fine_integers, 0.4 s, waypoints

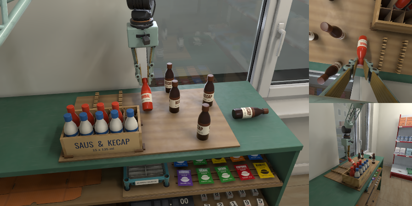R 925 -305 117, 2 -1 -100, 0 100 -1, 24. Base. Camera -77 -256 647, 83 -7 -55, -10 -99 -2
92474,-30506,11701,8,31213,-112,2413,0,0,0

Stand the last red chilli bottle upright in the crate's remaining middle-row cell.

87779,-30556,17128,25,31394,-31,1973,6,2,1
